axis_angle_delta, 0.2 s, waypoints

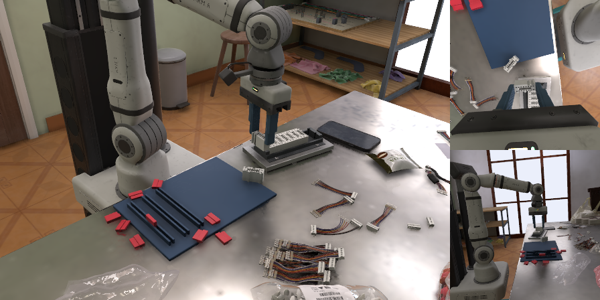R 402 82 841, 0 0 -100, -97 23 0, 43. Camera 871 -530 1271, -58 62 -52, 72 69 1

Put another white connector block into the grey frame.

position: 0.6 6.1 0.1; rotation: 0.30 -0.09 -0.95 1.6; gripper: 3.3
